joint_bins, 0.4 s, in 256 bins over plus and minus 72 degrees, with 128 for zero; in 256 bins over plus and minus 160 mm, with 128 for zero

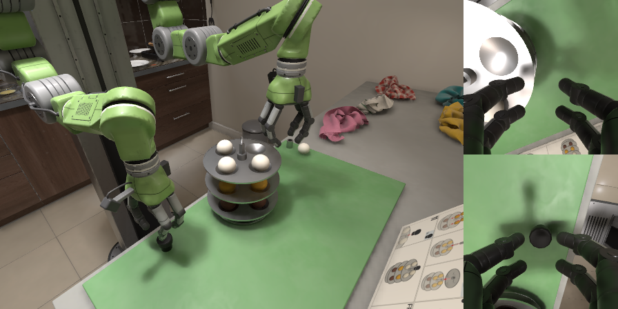R joints -6 -21 74 50 46 -128 -139, 480 -158 94, 0 0 -100, -98 -18 0, 35, tips 19 -25 147, 18 26 147, -18 25 147, -18 -25 147. L joints -5 11 69 31 58 -144 -57, 582 155 211, 0 -1 -100, 49 87 0, 37, tips 18 27 146, 18 -26 146, -18 -26 146, -18 26 147. Torso joints 819. Base. Camera 852 -306 503, -59 60 -55, 73 68 -3

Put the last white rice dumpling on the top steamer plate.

128 128 128 128 128 128 128 71 128 128 128 128 128 128 128 128 128 128 128 128 146 123 122 137 125 132 107 75 128 128 128 128 128 128 128 128 128 128 128 128 128 128 128 128
